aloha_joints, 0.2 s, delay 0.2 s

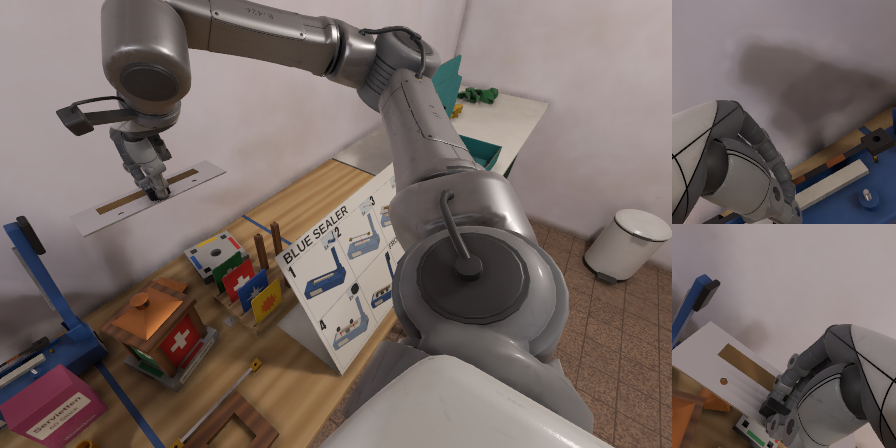R joints 77 74 -49 115 -107 89 -118, 572 -235 383, 0 0 -100, 100 -9 0, 7, tips 17 39 134, 26 62 135, 7 62 135, -11 47 60. L joints 81 45 -96 75 -118 32 -115, 752 116 96, 5 -16 -99, -99 11 -7, 0, tips 19 -44 122, 20 -58 123, 7 -47 75, -11 -44 67. Torso joints 761. Base. Head -54 41. Camera 106 -69 667, 43 -61 -66, -81 -58 0
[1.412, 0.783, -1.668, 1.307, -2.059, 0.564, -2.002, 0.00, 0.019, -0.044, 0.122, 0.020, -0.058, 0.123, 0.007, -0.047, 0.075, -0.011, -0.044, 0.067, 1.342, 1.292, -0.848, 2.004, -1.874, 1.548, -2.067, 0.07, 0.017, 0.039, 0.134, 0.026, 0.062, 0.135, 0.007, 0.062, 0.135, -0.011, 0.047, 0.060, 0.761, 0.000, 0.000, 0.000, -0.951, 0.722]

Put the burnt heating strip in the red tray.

[1.465, 0.895, -1.650, 1.504, -2.112, 0.659, -1.896, 0.00, 0.018, -0.048, 0.120, 0.020, -0.054, 0.122, 0.007, -0.047, 0.076, -0.011, -0.044, 0.067, 1.343, 1.293, -0.848, 2.005, -1.874, 1.548, -2.066, 0.00, 0.019, 0.054, 0.128, 0.024, 0.054, 0.132, 0.006, 0.053, 0.130, -0.011, 0.047, 0.060, 0.761, 0.000, 0.000, 0.000, -0.950, 0.722]
